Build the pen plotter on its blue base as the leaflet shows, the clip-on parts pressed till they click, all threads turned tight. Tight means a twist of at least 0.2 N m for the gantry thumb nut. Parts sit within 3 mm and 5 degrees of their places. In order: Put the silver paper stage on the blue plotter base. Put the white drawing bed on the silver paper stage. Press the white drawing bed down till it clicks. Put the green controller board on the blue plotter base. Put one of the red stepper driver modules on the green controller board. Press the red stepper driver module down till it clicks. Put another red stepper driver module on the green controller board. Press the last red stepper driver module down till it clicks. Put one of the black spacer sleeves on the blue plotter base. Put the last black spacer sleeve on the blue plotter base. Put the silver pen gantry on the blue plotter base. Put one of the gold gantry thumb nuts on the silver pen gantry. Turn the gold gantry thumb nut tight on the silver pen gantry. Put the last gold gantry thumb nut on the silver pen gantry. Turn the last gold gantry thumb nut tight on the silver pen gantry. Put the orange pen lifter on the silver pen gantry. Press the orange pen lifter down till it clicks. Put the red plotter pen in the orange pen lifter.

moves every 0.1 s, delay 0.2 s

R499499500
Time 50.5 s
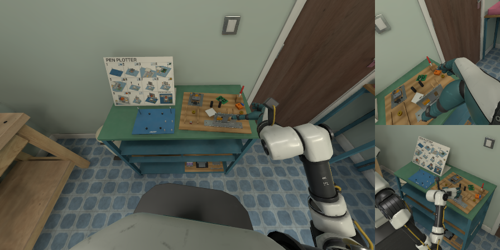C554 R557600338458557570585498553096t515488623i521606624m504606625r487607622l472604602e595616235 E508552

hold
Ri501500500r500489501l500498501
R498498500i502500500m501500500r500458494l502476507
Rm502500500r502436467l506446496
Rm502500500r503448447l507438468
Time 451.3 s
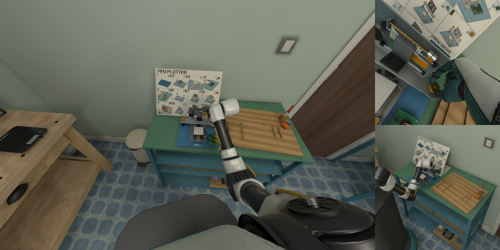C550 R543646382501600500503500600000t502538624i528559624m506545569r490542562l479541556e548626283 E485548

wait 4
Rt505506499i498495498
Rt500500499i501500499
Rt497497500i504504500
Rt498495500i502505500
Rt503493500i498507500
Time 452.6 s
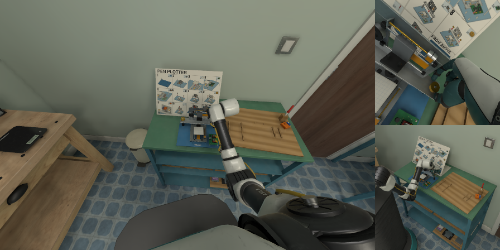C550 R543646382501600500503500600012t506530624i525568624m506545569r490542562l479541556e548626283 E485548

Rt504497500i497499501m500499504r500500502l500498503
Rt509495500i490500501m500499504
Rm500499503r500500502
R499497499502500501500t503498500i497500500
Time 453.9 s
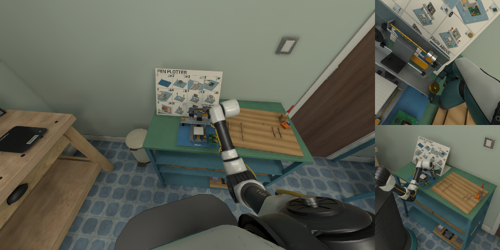C550 R543646382500600502503498600014t515527625i515567625m506543574r490540566l478539559e548626282 E485548

Rt500506498i501494498
Rt502518495i503482494m500500498r500500498l501501498
R500499499t503529489i505473488m500500497r500500497
Rt503532487i505471487m500500497l501501497
Rt504531487i505470486m500500497r500500497
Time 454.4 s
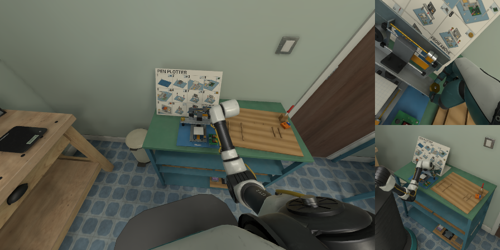C550 R543646382500600502503498600009t515529624i516563625m506543574r490540565l478539559e548626282 E485548

Rm500500497r500500497l500500498
Rm500500497l500500498
Rm500500497r500500497l500500498
hold
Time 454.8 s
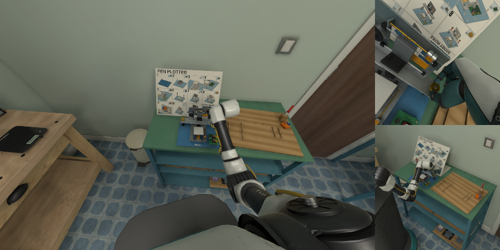C550 R543646382500600502503498600007t515531624i517563625m507543569r490540561l479540555e549626282 E485548

R499499499501503500500m500500497r500501497l500501498
R498498499501507500500
R498499499500509500500m500500497l500501498
R498499499500510500500t506530487m500501498r499501498
R498499499500510500500
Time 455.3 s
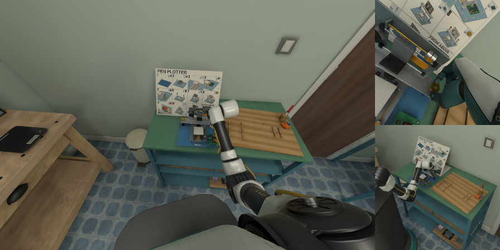C550 R543646382500600503508497600007t514531624i517563625m507544566r491541558l479541553e547626282 E485548

R499498500500510500500
R499498500500509499500
R498498500500509499500t510530487m500501499r500502499l500501499
hold
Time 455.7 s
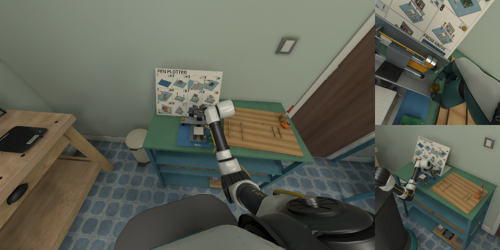C550 R543646382500600503522498598008t512531624i517563625m507544564r490542556l478541551e543626282 E485548

hold
hold
R499499499500503500500t512531487
R499499500500506500500
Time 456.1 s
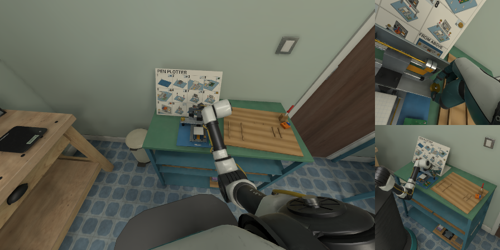C550 R543646382501600502530498596008t512531624i518562625m507545563r490543555l478542551e541626283 E485548

R498499500500508500500
R498499500500507500500
R498499500501507500500
R498499500501507500500
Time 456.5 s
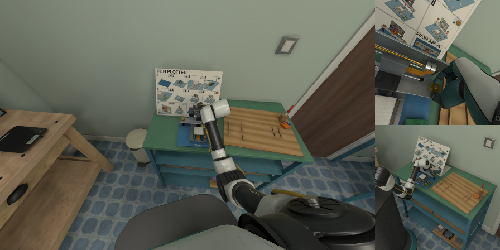C550 R543646382501600502536498593008t513531624i518563625m507545563r490543555l478542551e539626283 E485548

Rt513531487
R498499500500502500500
hold
hold
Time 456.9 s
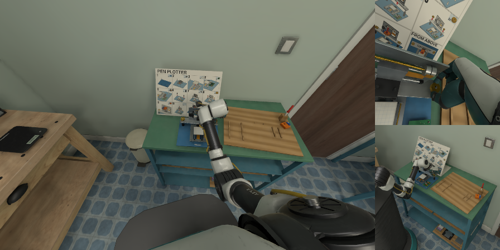C550 R543646382501600503544497590008t513531624i518563625m507545563r490543555l478542551e537626283 E485548

R498499500500504500500
R498499500500508500500
R498499500500509500500t513532486i504471487
R498499500500509500500
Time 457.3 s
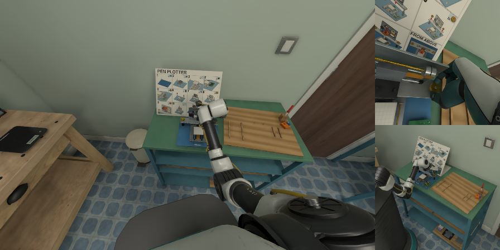C550 R543646382501600502546497589009t514531624i518563625m507545563r490543555l478542551e536626284 E485548

R499499500500510500500
R499499500501510500500i506472488
hold
R499499499500503500500
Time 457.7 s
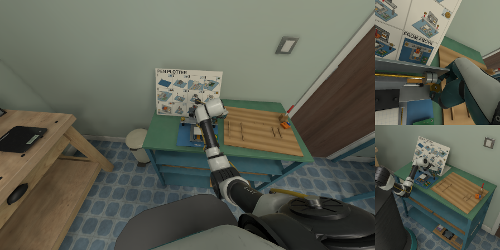C550 R543646382501600502557498582009t515530624i515563625m507545563r490543555l478542551e534625285 E485548

hold
hold
R499499500500502500500
R499499499500504500500
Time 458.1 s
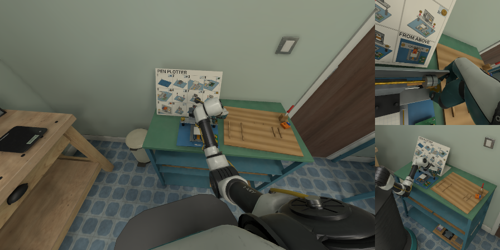C550 R543646382501600502562498579009t515531624i515563625m507545563r490543555l478542551e533624286 E485548

R499499499501505500500
R499499499500505500500
R499499499500504500500
hold
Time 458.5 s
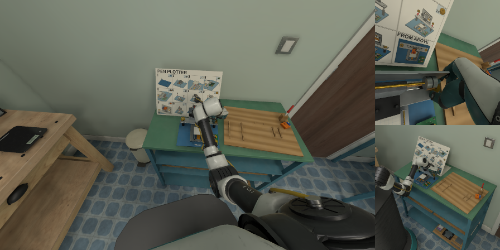C550 R543646382501600502565497576009t515530624i515563625m507545563r490543555l478542551e532624286 E485548

hold
Rt509524491i504478492
Rt503508498i501492498
Rt500499500i500501500
Rt500497500i499503500
Rt501495500i500505500
